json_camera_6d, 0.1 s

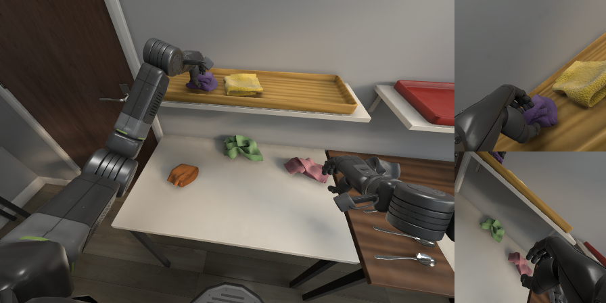R 288 79 517, -1 41 91, -3 -91 41, 30, tips 15 24 124, 21 69 125, 4 69 125, -13 70 121, -27 71 110. L -98 -260 655, 10 32 94, -21 93 -29, 33, tips 15 -23 124, 21 -71 125, 4 -71 125, -12 -71 121, -27 -72 110. Base. Head 8 46. Camera 707, 0 -69 -72
{"right": {"position": [0.288, 0.079, 0.517], "rotation": [-0.999, 0.024, -0.023, -0.031, -0.912, 0.410], "gripper": 0.030, "thumb": [0.015, 0.024, 0.124], "index": [0.021, 0.069, 0.125], "middle": [0.004, 0.069, 0.125], "ring": [-0.013, 0.070, 0.121], "little": [-0.027, 0.071, 0.110]}, "left": {"position": [-0.098, -0.260, 0.655], "rotation": [0.973, 0.166, -0.159, -0.208, 0.934, -0.292], "gripper": 0.033, "thumb": [0.015, -0.023, 0.124], "index": [0.021, -0.071, 0.125], "middle": [0.004, -0.071, 0.125], "ring": [-0.012, -0.071, 0.121], "little": [-0.027, -0.072, 0.110]}, "base": [0.000, 0.000, 0.000], "head": [0.141, 0.802]}

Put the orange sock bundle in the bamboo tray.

{"right": {"position": [0.288, 0.079, 0.517], "rotation": [-0.999, 0.024, -0.022, -0.031, -0.912, 0.409], "gripper": 0.031, "thumb": [0.015, 0.024, 0.124], "index": [0.021, 0.069, 0.125], "middle": [0.004, 0.069, 0.125], "ring": [-0.013, 0.070, 0.122], "little": [-0.027, 0.072, 0.110]}, "left": {"position": [-0.097, -0.259, 0.655], "rotation": [0.973, 0.166, -0.160, -0.207, 0.934, -0.292], "gripper": 0.032, "thumb": [0.015, -0.023, 0.124], "index": [0.021, -0.071, 0.125], "middle": [0.004, -0.071, 0.125], "ring": [-0.013, -0.071, 0.121], "little": [-0.027, -0.072, 0.110]}, "base": [0.000, 0.000, 0.000], "head": [0.143, 0.802]}
